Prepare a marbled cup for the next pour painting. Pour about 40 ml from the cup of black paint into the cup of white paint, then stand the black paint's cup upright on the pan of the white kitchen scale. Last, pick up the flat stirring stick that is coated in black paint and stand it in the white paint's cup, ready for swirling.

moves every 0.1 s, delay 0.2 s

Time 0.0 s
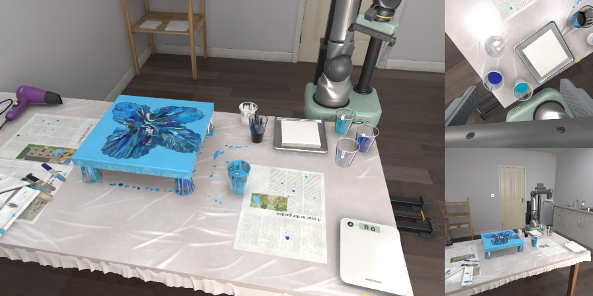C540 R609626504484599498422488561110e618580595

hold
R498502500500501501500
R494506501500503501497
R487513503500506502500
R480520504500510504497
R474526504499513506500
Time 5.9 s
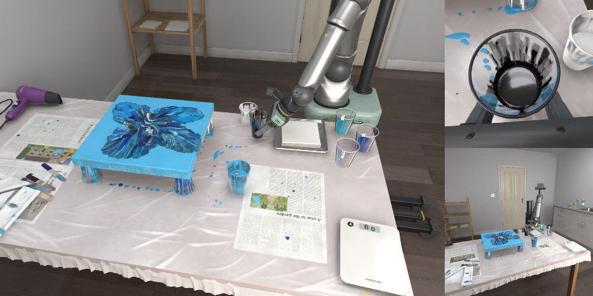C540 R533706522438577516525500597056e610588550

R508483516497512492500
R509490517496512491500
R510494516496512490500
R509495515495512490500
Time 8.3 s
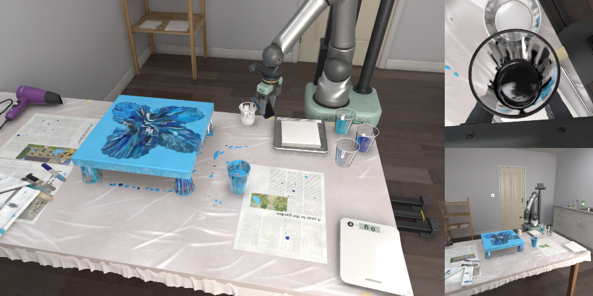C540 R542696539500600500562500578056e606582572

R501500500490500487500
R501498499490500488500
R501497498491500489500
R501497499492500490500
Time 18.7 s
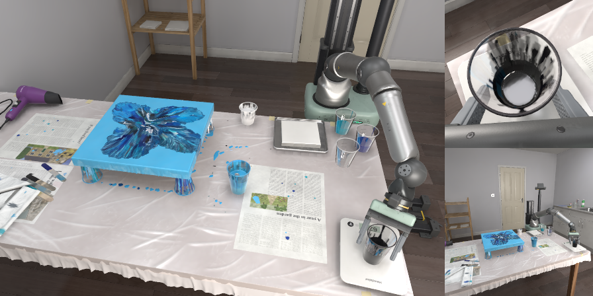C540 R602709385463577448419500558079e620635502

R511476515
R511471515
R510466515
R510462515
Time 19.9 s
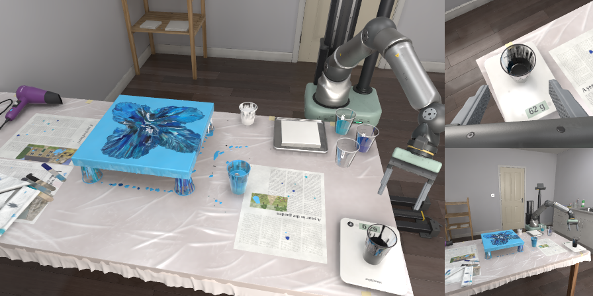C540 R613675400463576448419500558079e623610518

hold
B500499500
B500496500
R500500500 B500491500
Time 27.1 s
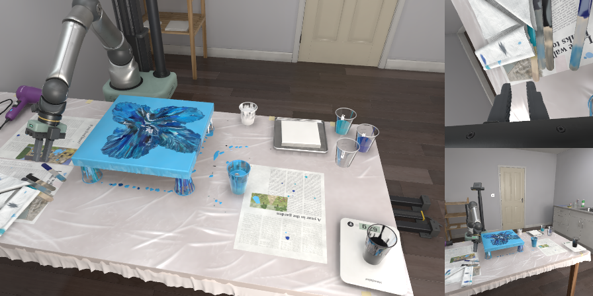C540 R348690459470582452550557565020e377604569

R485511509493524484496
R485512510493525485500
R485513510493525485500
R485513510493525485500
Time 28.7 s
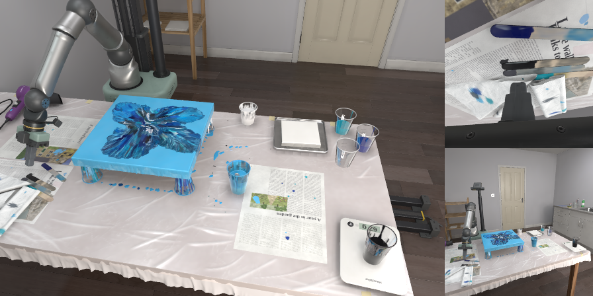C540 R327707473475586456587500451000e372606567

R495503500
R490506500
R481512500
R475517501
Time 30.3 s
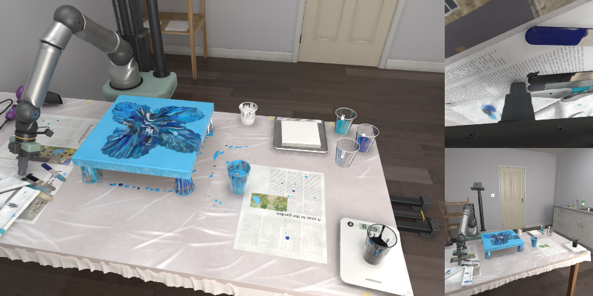C540 R316719474477586455587498451000e360612563

R506502497
R506502497501500501510
R505502497
R506502497500500500510
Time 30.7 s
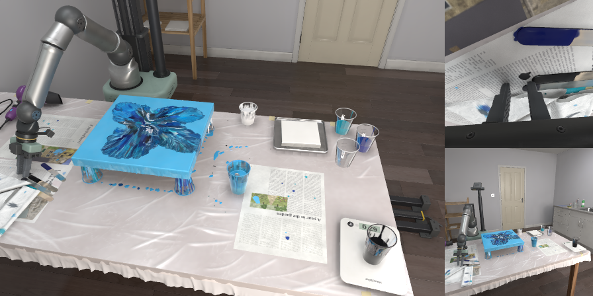C540 R317719473477587456587499451032e363612562

R506502498
R506502497500500500510
R505502497
R505502497501500500511
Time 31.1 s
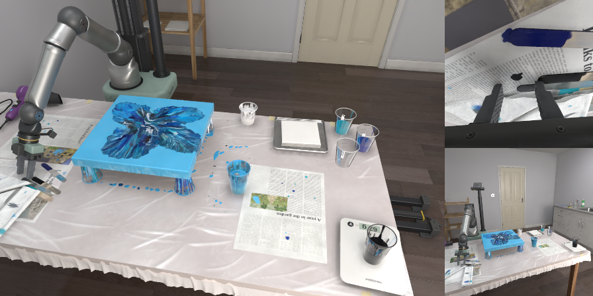C540 R319719471476586456587499451042e364613562

R506502497
R506502497
hold
hold
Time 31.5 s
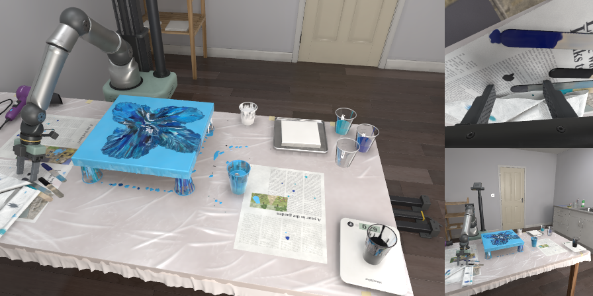C540 R322719470476587456587500451063e367613560

hold
hold
R501498500
R501495500500500499497
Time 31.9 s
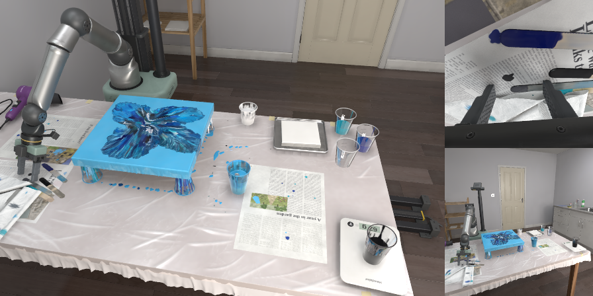C540 R322719470476587456587500451063e367613560

R501490498499502497500
R503488497498505493500
R508492496497510487500
R511496495496515482494
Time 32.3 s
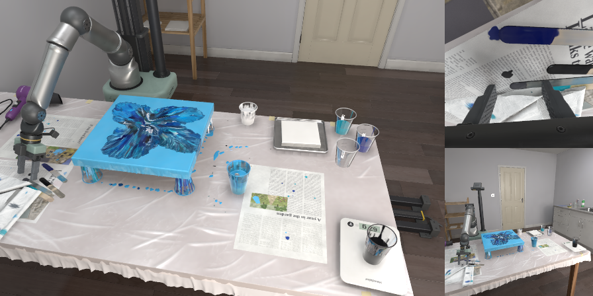C540 R323717469478587456586496449060e366612562

R514499493496517478500
R515499493497517477496
R514500493498518477500
R515500493499518476496
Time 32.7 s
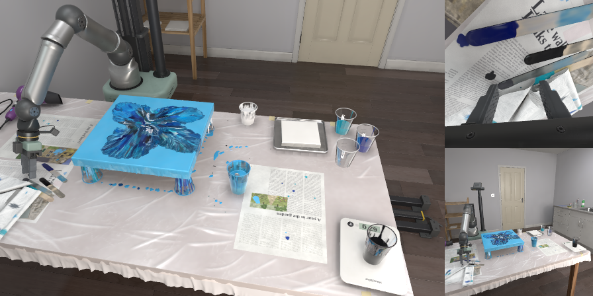C540 R328715467493589454568471432050e359612563

R514500494500517476500
R514500493501517477496
R515500493503517477500
R515499493504517476496
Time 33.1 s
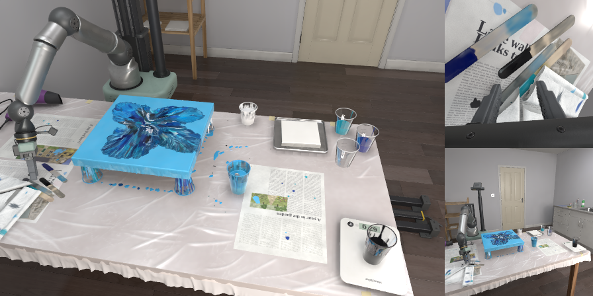C540 R333715464509588453537453420046e354614563

R514499494504517476500
R514499494505517476496
R515499493506516476500
R514500493508515477496
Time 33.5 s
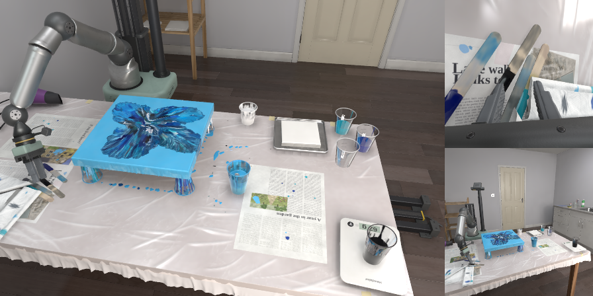C540 R340714461528583453497451413038e350618561

R513498493509515477500
R514498494509515477497
R514499494509514477500
R512499494509512479500
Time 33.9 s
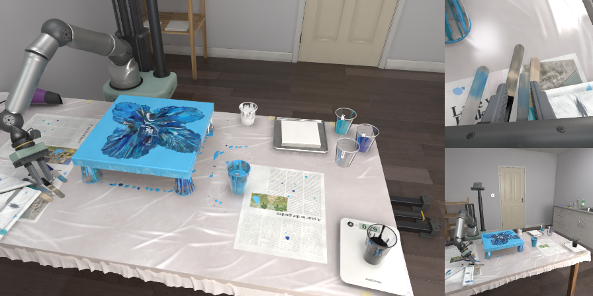C540 R347714458547574453457473414027e346624558

R508499496508508485500
R506498497505505490500
R504500499
hold
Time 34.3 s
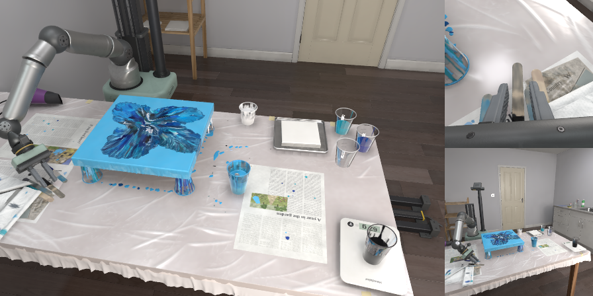C540 R351713456558566453440496420027e344628557

R500499500500500500500
hold
hold
R503502498
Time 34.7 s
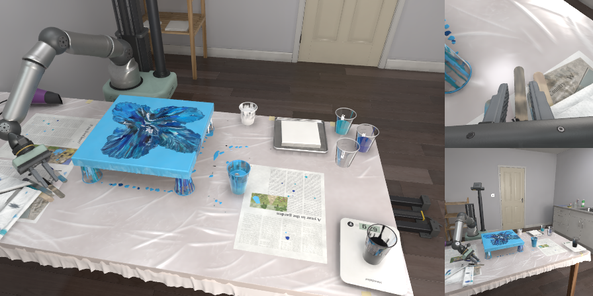C540 R352713455560565453438500421027e343629556

R507504495
R512506491
R515507489
R515508489
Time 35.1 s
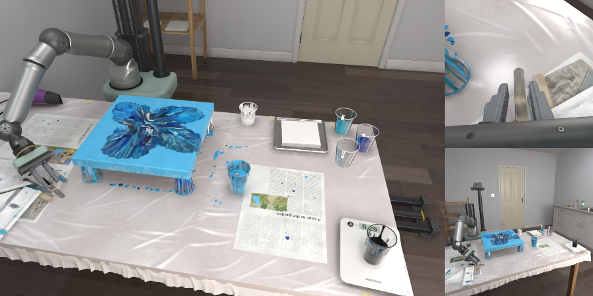C540 R353714454560565453438500421027e344630556

R513507491499501499500
R508507494
R503507498500500500500
R501505499
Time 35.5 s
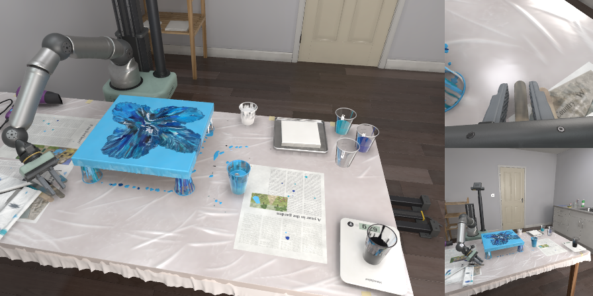C540 R360717450560564452438500422027e346633553

R500503500
R500502500
hold
R500502500500500500497
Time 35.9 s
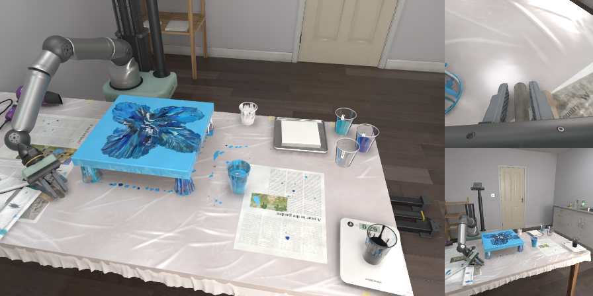C540 R361719449560564452438500422027e347635552

hold
R500502500500500501497
hold
R499502499500500500497
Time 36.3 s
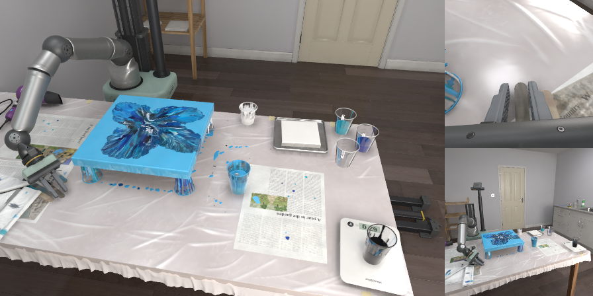C540 R361719449561564452438500421025e346635552

hold
R499502499500501500497
hold
R500502500500500501497
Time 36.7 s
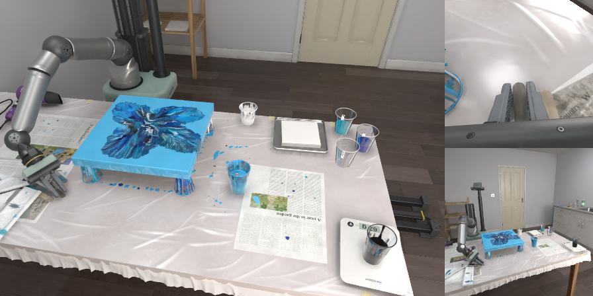C540 R361719449561564452438500421018e346635552

hold
hold
R500500500
R499498500
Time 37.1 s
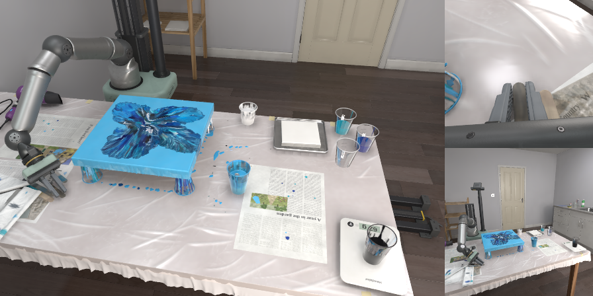C540 R361719449560564452438500422017e346635552

R498496501500502500500e504494502
R496493503500505500500
R494494506500509500500
R492496509500513500500
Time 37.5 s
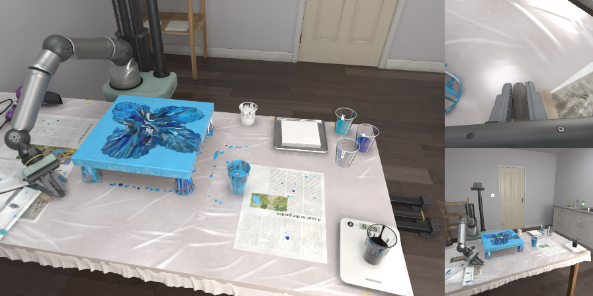C540 R360718449559564451436500423017e348632553

R490498511500515500500
R489499511500516500500
R489501511500516500500
R489502511500516500500
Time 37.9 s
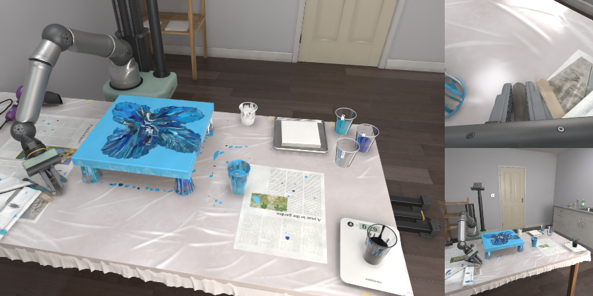C540 R357716453550564441424500435017e347625557

R489502511500516500500
R489502512500516500500
R489501512500515500500
R490502510500514500500
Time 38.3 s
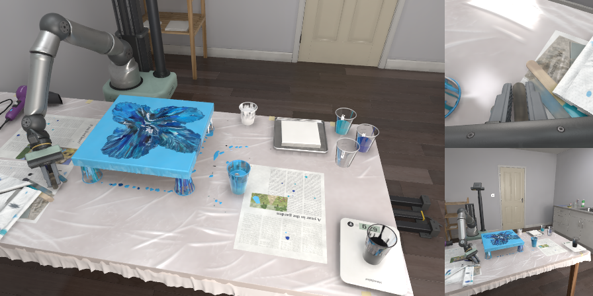C540 R351717458532564430409500458017e344616565

R494502508501510500500
R495501505501507500500
R497500502
hold
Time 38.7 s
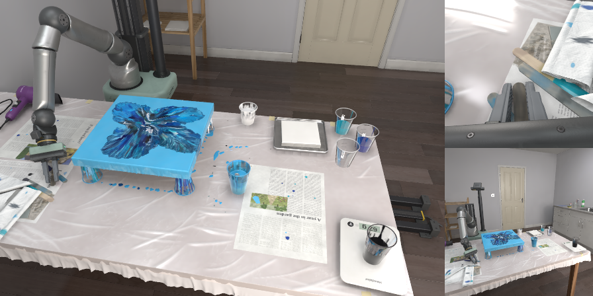C540 R348718462520564426403500474017e345614567

hold
hold
R500500498
R501501497
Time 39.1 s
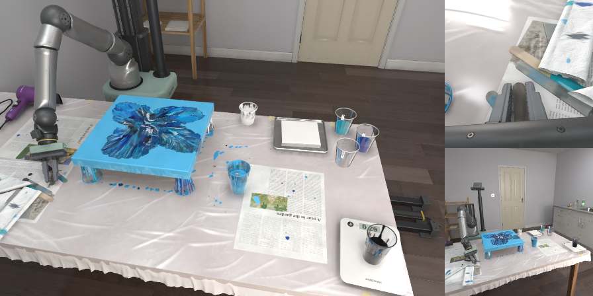C540 R347718463517564425403500477017e346613567

R501502497
R500502498
hold
R500500500500500500510
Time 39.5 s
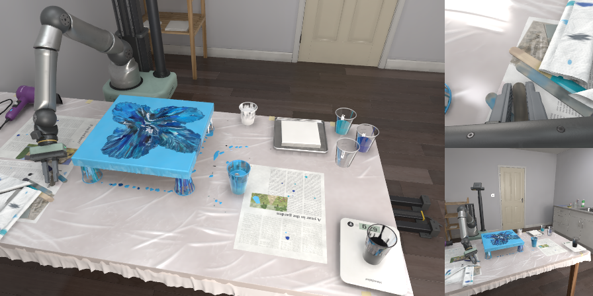C540 R348718462517564425403500477017e346614566

hold
hold
hold
hold
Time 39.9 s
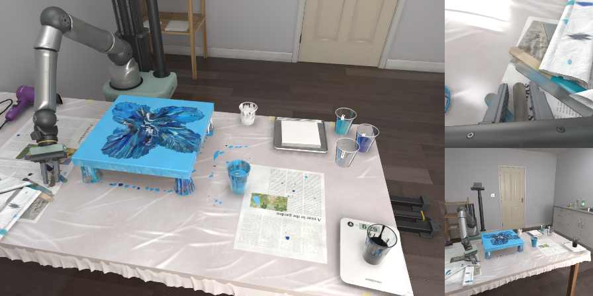C540 R348718462517564426403500477027e346614566

R501500500504500501500e499499501
R501500500508500502500e499499501
R500500499509500502500
R499501499511500503500
